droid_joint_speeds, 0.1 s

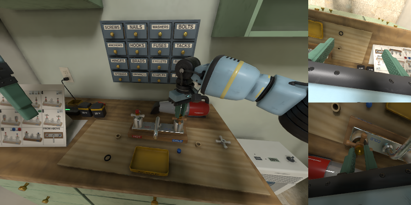R joints 126 13 -92 69 -79 95 -157, 573 -61 152, 0 0 -100, -55 83 0, 21. L joints 23 122 36 116 135 -102 42, 321 345 323, 0 0 -100, 0 100 0, 110. Torso joints 432. Base. Head 7 32. Camera 189 11 453, 84 11 -54, 12 -99 0

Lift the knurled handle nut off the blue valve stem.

[0.00, -0.07, 0.00, -0.13, 0.02, 0.05, -0.11, 1.00, 0.00, -0.01, 0.00, 0.00, 0.00, 0.00, 0.00, 0.00, 0.000, 0.000, 0.000, 0.00, 0.00, 0.00]
